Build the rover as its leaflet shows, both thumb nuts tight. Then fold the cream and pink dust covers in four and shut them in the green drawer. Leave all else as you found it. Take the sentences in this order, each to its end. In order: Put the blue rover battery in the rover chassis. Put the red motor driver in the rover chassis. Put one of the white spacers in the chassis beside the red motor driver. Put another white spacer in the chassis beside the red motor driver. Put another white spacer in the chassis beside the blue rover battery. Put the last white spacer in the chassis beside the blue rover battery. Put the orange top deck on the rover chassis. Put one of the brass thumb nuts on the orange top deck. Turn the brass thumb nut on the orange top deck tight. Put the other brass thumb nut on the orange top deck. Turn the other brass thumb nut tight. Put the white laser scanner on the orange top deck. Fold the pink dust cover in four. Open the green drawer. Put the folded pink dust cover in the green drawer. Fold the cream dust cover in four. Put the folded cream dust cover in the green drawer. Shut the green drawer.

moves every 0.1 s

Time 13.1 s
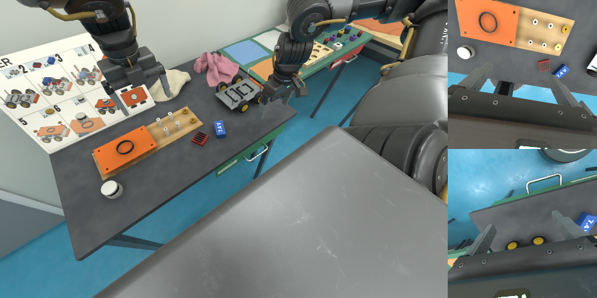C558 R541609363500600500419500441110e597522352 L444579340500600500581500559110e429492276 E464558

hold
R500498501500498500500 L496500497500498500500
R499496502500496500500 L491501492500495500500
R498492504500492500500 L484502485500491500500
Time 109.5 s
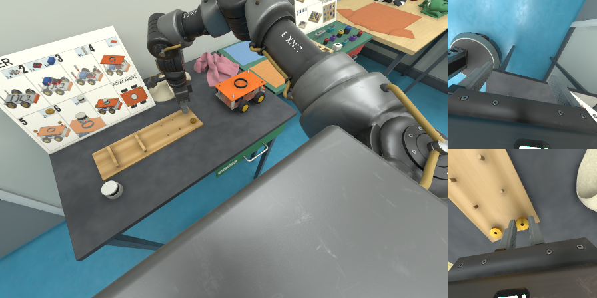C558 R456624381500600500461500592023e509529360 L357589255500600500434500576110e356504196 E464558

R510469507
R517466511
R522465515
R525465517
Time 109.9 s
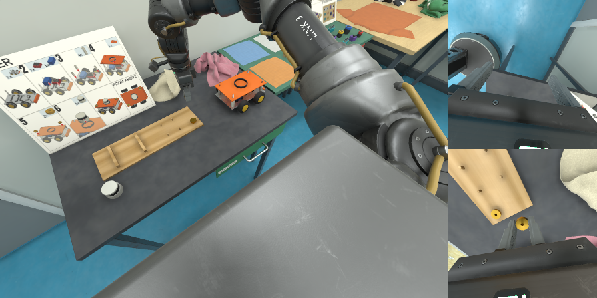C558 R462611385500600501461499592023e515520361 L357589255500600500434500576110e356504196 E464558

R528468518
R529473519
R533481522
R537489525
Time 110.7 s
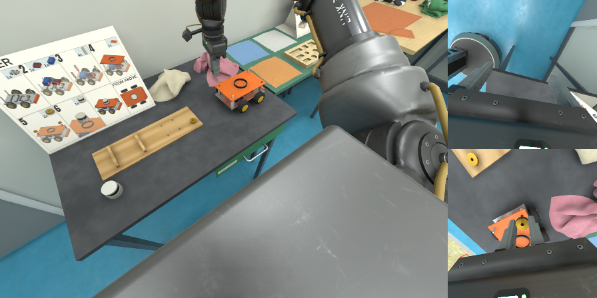C558 R490598404500600500461500592023e535513363 L357589255500600500434500576110e355504196 E464558

R539497526
R538497526
R539497527
R538497526
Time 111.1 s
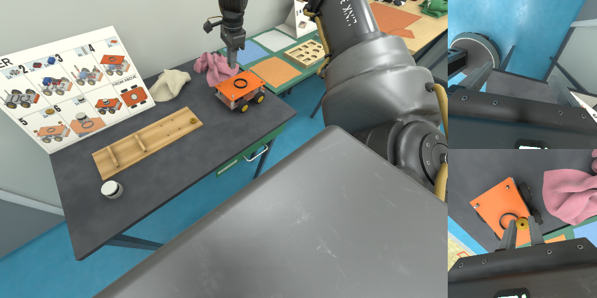C558 R506597415500600500461500592023e541514364 L357589255500600500434500576110e355504196 E464558

R537498525
R534500523
R527505519
R520510514
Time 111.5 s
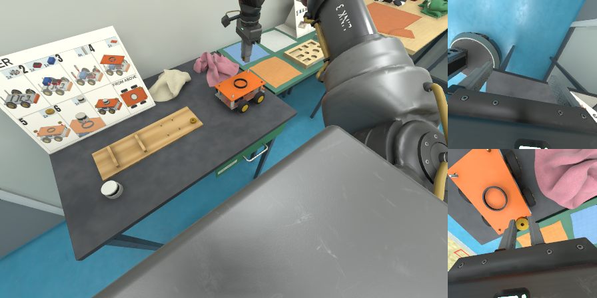C558 R520597425500600500461500592023e541517365 L357589255500600500434500576110e355504196 E464558

R513510510
R508508506
R503504502
hold
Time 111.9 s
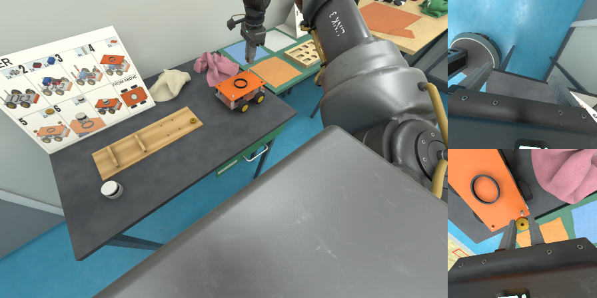C558 R524600428500600500461500592023e541520366 L357589255500600500434500576110e356504196 E464558

hold
R500499500
hold
R500501500
R500505500
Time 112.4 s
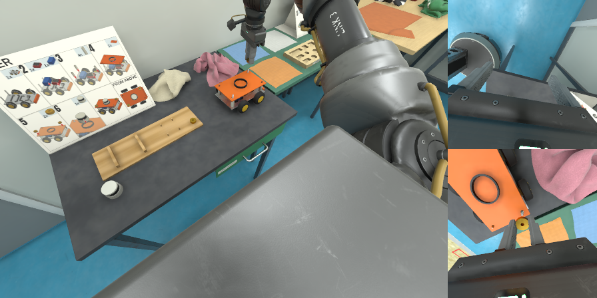C558 R524601428500600500461500592023e541520366 L357589255500600500434500576110e356504196 E464558

R500508500
R500511500
R500513500
R500513500
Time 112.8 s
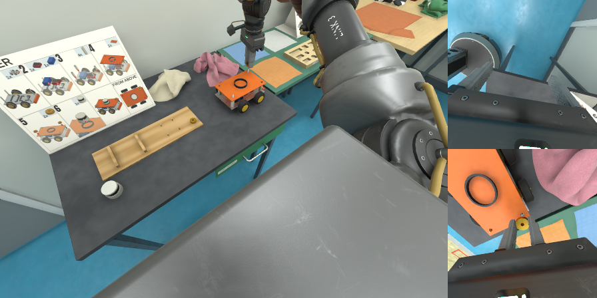C558 R524605428500600500461500592023e542523367 L357589255500600500434500576110e356504196 E464558

R500511500
R500508500
R500506500
R500505500
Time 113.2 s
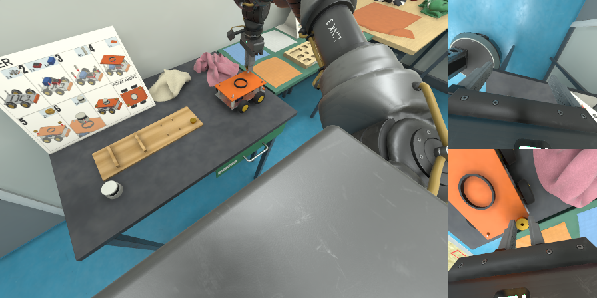C558 R524609428500600500461500592023e542525367 L357589255500600500434500576110e356504196 E464558

R501504500
R501503500e499506501
Re499506501
R500501500
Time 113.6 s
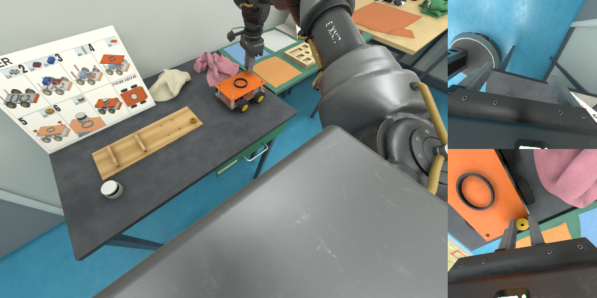C558 R524610428500600500461500592023e542527368 L357589255500600500434500576110e356504196 E464558

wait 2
R500500500
R500501500
R500502500
R500502500
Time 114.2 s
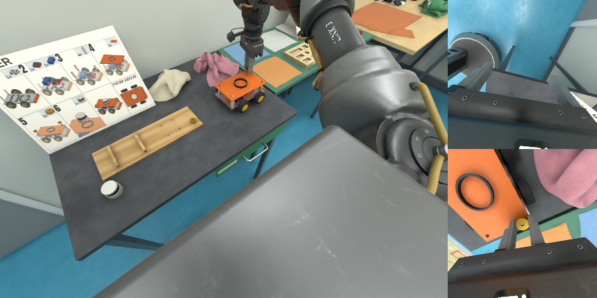C558 R524610428500600500461500592023e542527368 L357589255500600500434500576110e356504196 E464558

R500503500
hold
R500503500
hold
R500504500
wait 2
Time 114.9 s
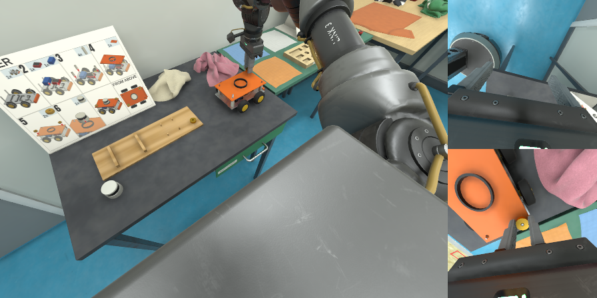C558 R524611428500600501461500592023e542527368 L357589255500600500434500576110e356504196 E464558

R500504500500508500500
R500504500500516500500
R500504500500519500500
R500504500500519500500
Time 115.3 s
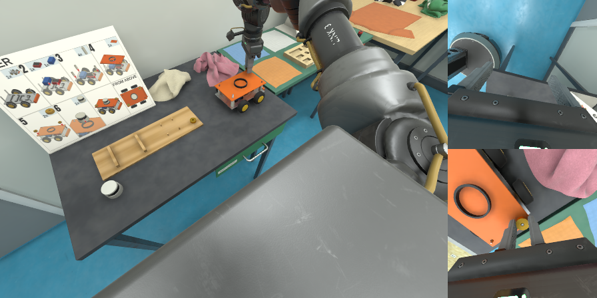C558 R524611428500600500481500598023e542528368 L357589255500600500434500576110e356504196 E464558

R500504500500520500500
R500504500500520500500
R500504500500520500500
R500504500500520500500
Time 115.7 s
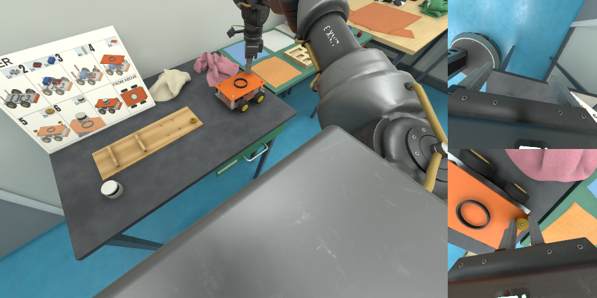C558 R524611428500600500509500600023e541530369 L357589255500600500434500576110e356504196 E464558

R500504500500520500500
R500504500500519500500
R500504500500519500500
R500504500500520500500
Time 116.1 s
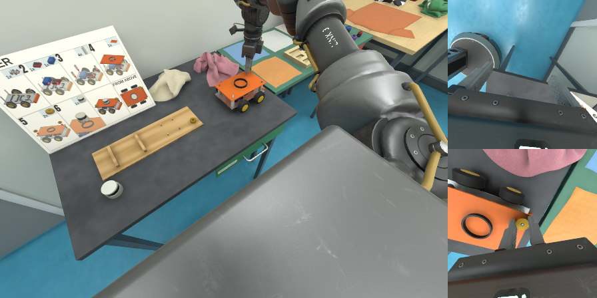C558 R524611428500600501536499593023e541531369 L357589255500600500434500576110e356504196 E464558

R499504500500520500500
R499504500500520500500
R499504500500520500500
R499503500500520500500
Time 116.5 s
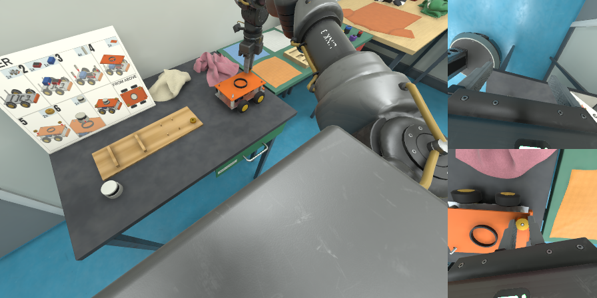C558 R524611428500600501561499579023e540533369 L357589255500600500434500576110e356504196 E464558

R499503500500519501500e500501499
R499503500500520501500
R499503500500520500500e502498500
R499503500499520500500
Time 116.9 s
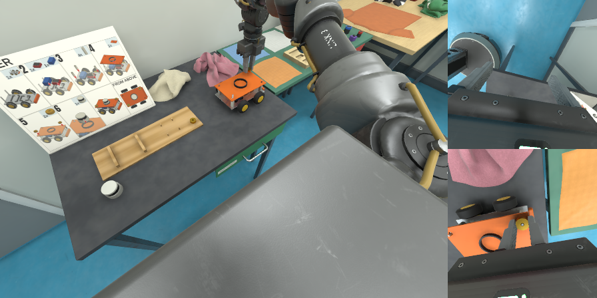C558 R524611428500600500580499560023e540533369 L357589255500600500434500576110e355504196 E464558

R499503500500519500500
R499503500500519500500e504500501
R499503500500519500500
R499503500500520500500
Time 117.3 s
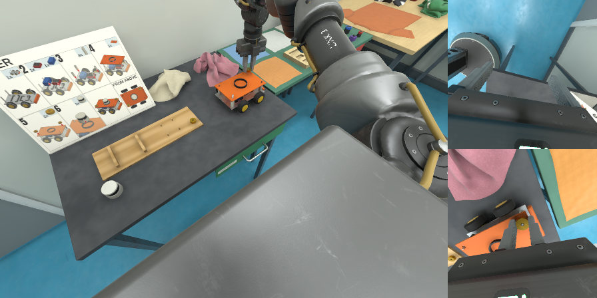C558 R524611428501600501593499536023e540533369 L357589255500600500434500576110e355504196 E464558

R499503500500520501500e502502500
R499503500500520501500
R499503500500519500500
R499503500499520500500e497500500
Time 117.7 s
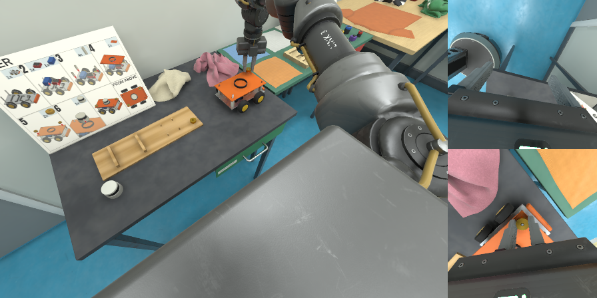C558 R524611428500600501600499508023e540534369 L357589255500600500434500576110e355504196 E464558

R499503500499520501500
R499503500500518500500
R499503500500512500500
hold
